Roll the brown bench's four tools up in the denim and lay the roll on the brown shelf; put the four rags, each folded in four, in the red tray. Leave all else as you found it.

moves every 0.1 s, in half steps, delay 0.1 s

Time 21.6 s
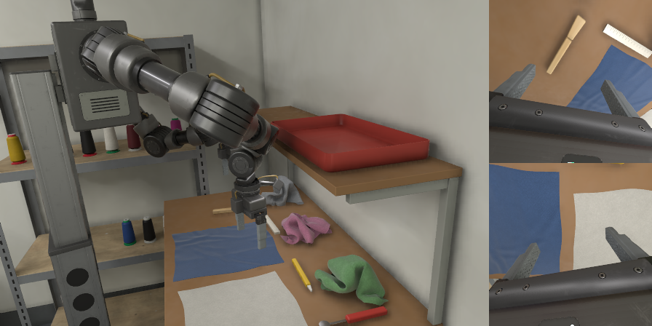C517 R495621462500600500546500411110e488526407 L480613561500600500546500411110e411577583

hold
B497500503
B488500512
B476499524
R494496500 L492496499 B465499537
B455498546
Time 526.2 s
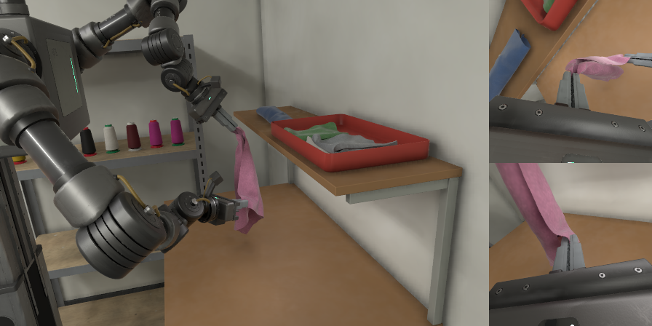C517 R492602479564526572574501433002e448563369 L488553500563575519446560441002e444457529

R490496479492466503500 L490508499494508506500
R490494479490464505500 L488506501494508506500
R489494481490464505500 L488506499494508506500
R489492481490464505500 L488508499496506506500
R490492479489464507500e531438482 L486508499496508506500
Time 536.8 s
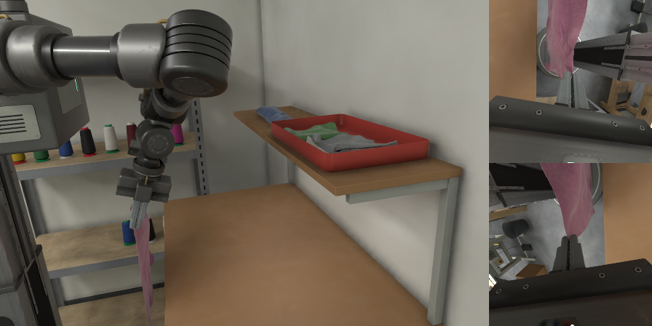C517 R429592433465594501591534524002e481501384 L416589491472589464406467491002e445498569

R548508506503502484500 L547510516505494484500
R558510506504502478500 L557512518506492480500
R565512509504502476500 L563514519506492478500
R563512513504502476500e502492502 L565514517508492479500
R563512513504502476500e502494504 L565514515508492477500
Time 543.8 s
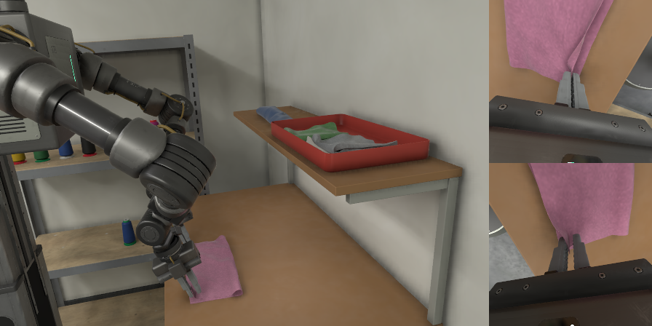C517 R457646441530595507593469521014e468546389 L443647502531595502407531478002e436546554

R482502497494500532506 L482500497498500532517
R476500494494500528500 L478500496494500528500
R472498496494500524500 L472502494494500522500
R468500494495500518500 L468502494497500518500
R468500494497500512500 L468500494499500512500
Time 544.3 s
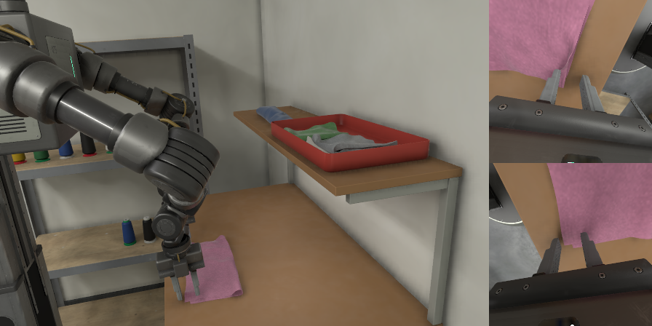C517 R452647440506600502597494522034e469544390 L438647501507600501403507478033e437545554

R470496494499500508500 L472494494499500508500e502498498
R476490494 L476490494e504494498
R482486495 L482486497
R486484495 L484484501
R490478497 L488478503
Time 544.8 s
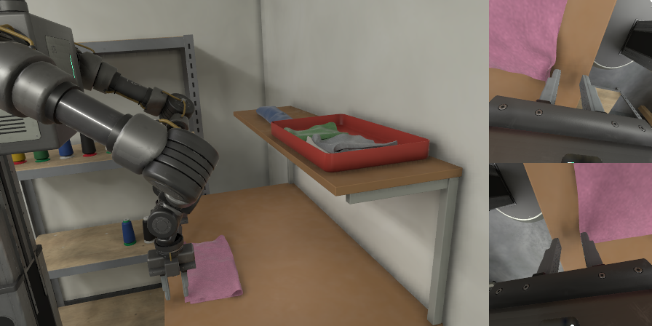C517 R445645438500600501598500522034e469544389 L431645500500600500402501478033e437545553

R494474498 L490474503
R498476498e512480507 L496476504
R498482498e510484507 L498482504
Re504494504
L500496502
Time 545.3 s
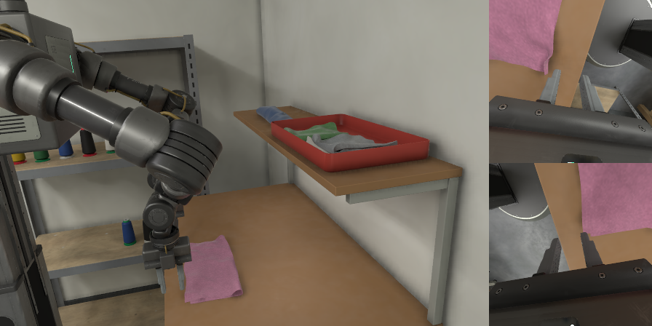C517 R444640438500600501598500522034e471540390 L429640501501600500402501478033e438543555

hold
hold
R502496506498492500503 L498498504
R507494513498484500506 L497494508500500500503
R510492521500476500500 L499490516
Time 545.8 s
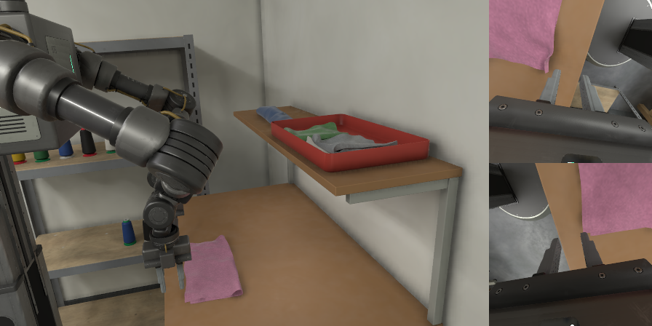C517 R444639438500600500597500524037e472540390 L429639501500600500402500478033e438542555

R514490525500470500503 L498486520500500498504
R516490529500466500500 L498486520
R514490527498464500503 L499486518500502498500
R514492527500464500500 L499486518
R514494527500466500503 L498486520500500498503
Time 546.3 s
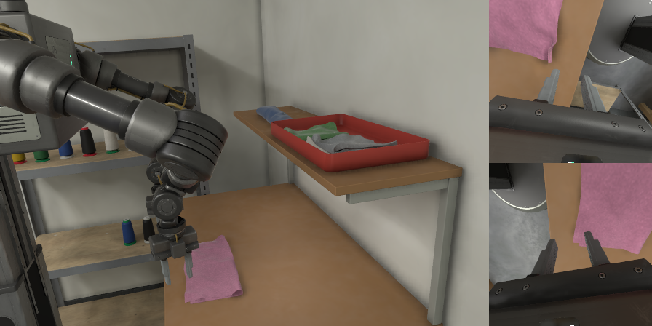C517 R447637444500600500587500549046e474537397 L429636505502600500402502479037e438540560

R514498527500468500500 L499488518
R512498527500466500503 L499488516500500498500
R512498529500466500500 L501488516
R512500527500466500500e505486535 L501488516500500498504
R512502527500466500500 L501488516500500498500
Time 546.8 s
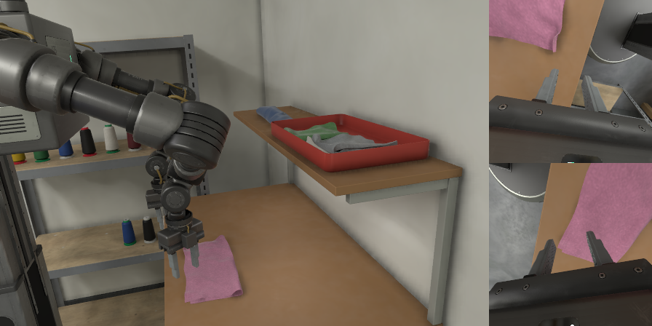C517 R451636451500600499568500573052e475535405 L429632510503600500402503479040e438537564

R512502525500466500504 L499490516500500498500
R512502527500466500500 L501490514502500496500
R512502525500466500500 L501488514502500496503
R512502525500466500500 L501488514
R512502527500466500504 L501490516500500498500
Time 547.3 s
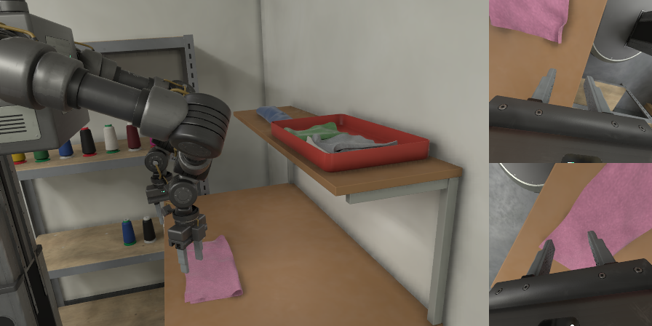C517 R454636458500600499545501589056e476532413 L429630514506600501402506479047e437535568

R512504529500466500500 L501488516
R514504529500466500500 L501488516500500498504
R516504527500466500500 L503486516500500496500e501482512
R518506527502464498500 L503486518500500496503
R520510530502462498500 L503484518502500496500
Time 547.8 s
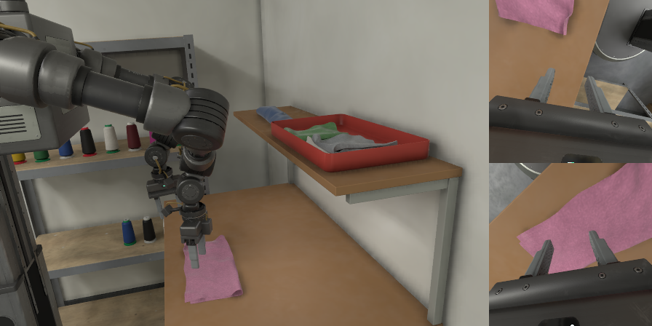C517 R458638466500600499512501599060e475531421 L429626518508600501403508479051e437532572

R522516530500464500503 L501484518502500496503
R518522527500470500500 L502482520500500496500
R512526521500474500500e487524517 L502482522500500496503
R507528513500484500500 L502484520500500496500
R502528506500492500500 L501490514
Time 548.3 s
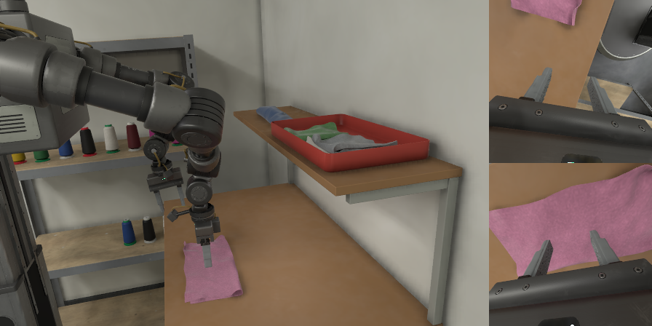C517 R463642473500600499482501598063e473532428 L430622524512599502403512479060e436528576

R500518502 L502494506
R500506500
hold
L500500500
R500500500
R500504500
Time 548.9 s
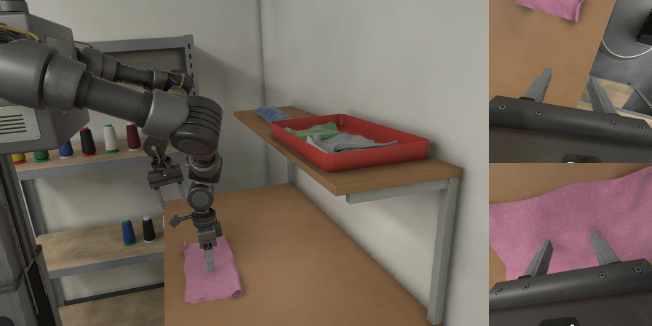C517 R463646473500600499479501598063e471535429 L430620526513599502403513479060e435526578

R500508500
R500510502502500500500
R500510502
R502510500
R502510502
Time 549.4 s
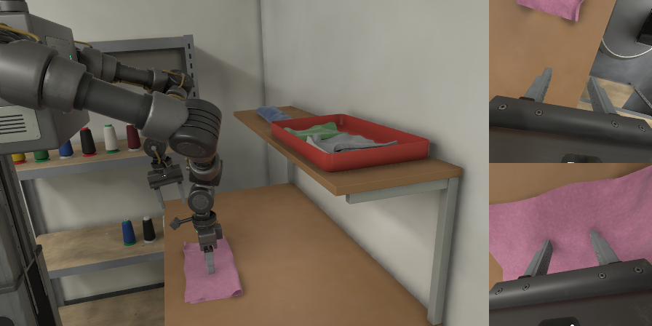C517 R463648474500600500479500598063e471537429 L430620526513599502403513479060e435526578

R500506502500500500497
R500500500
hold
hold
hold
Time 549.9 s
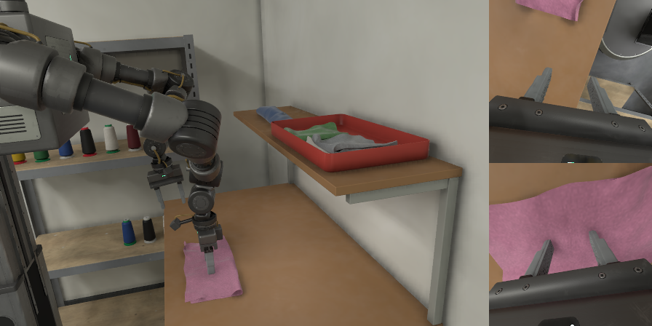C517 R463649474500600500479500598060e470537429 L430621526513599502403513479060e435526578

hold
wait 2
R500504500
hold
R500504500
hold
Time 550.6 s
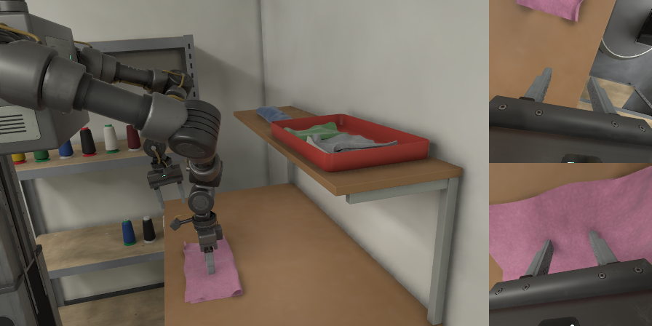C517 R463649474500600500479500598060e470537429 L430620526513599502403513479060e435526578

R500506500
R500506500500500500490
R500506500500500500490
R500506500500500500490
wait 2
R500504498
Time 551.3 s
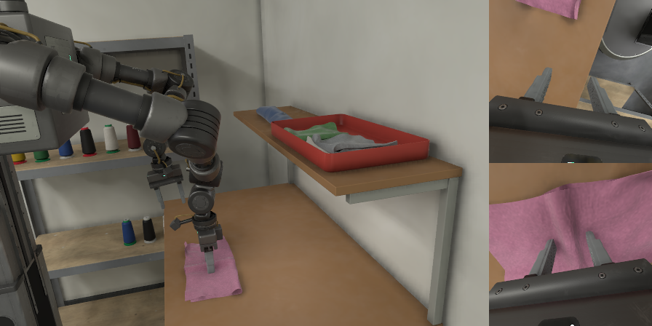C517 R463649474500600500479500598050e470537429 L430620526513599502403513479060e435526578

R500504498500500500490
R500506500
hold
hold
R500506500500500500490
hold
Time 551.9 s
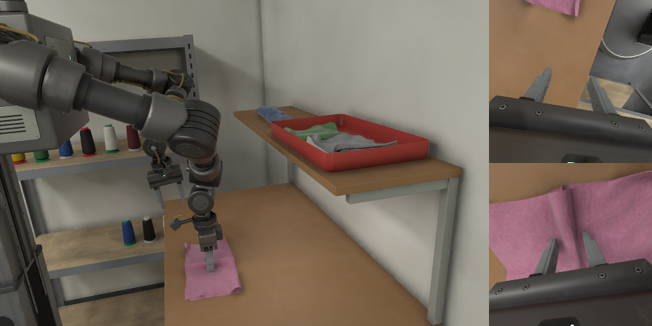C517 R463649474500600500479500598041e470537429 L430620525513599502403513479060e435526578

hold
hold
R500504498500500500490
hold
R500506500500500500497
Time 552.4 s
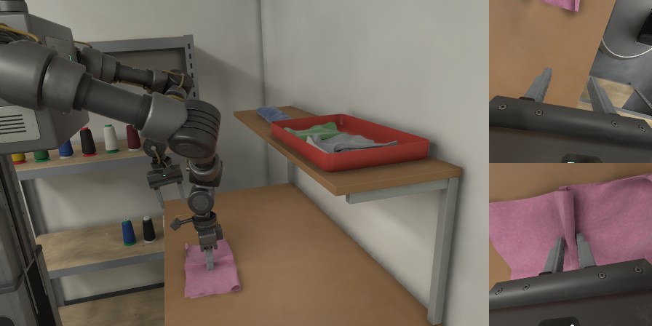C517 R463649474501600500479500598021e470537429 L430620526513599502403513479060e435526578

hold
R498506500500500500490
hold
hold
hold
R498506498500500502494
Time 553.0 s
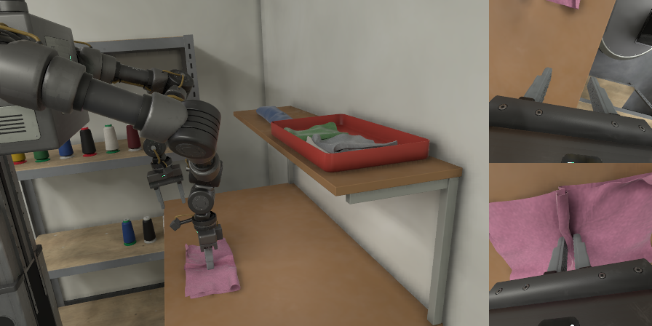C517 R463649474501600500479500598012e470537429 L430620526513599502403513479060e435526578

R498506498500500502494
R500504498500500500495
R500506500500500500495
R498506500500500500495
hold
hold
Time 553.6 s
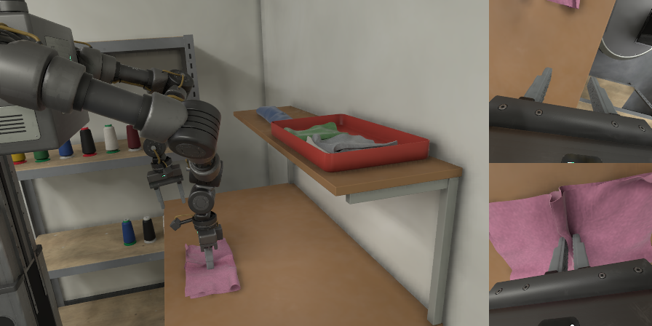C517 R463649474500600500479500598010e470537429 L430620525513599502403513479060e435526578

hold
R500494500
R498486500500500502500
R500476500
R498468498
R500464498
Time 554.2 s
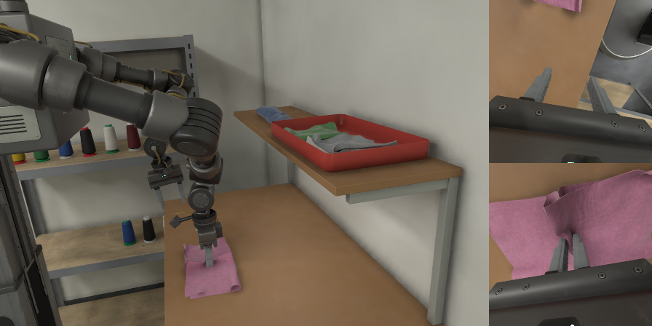C517 R463646474500600500479500598010e471536428 L430620526513599502403513479060e435526578

R500462500500500498500
R500462500500502498500
R500464500500502498500
R502464498500502496500
R502464498502504494500
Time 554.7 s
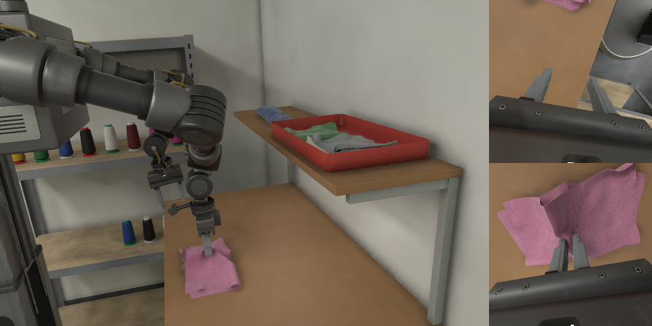C517 R463637474501600500480500598010e475529427 L430620526513599502403513479060e435526578

R502470498
R500480498500502498500
R500490500
hold
hold
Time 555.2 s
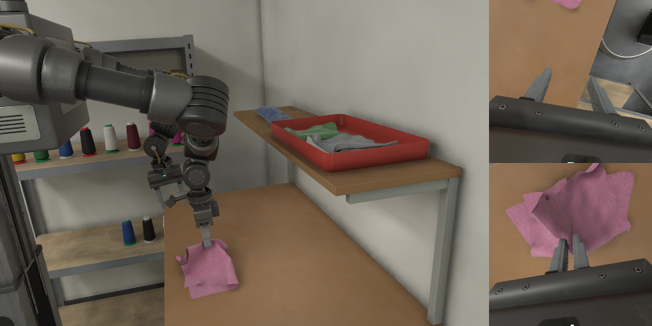C517 R463630473504600501482500598010e476525425 L430620525513599502403513479060e435526578

hold
R508500501
R520500504
R531502508
R539504511
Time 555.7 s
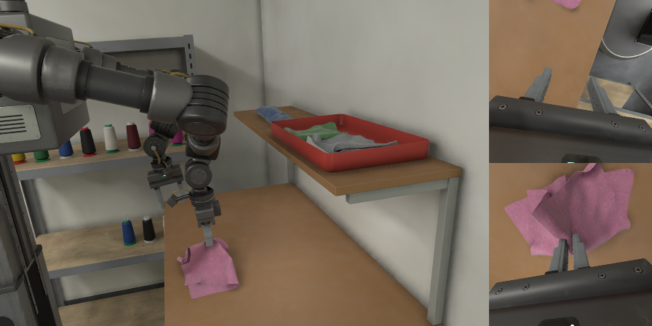C517 R465630474504600501482500598010e476525425 L430620526513599502403513479060e435526578

R541506511
R543506511500500502500
R541510509500500504500
R538514507500500504500
R530514504
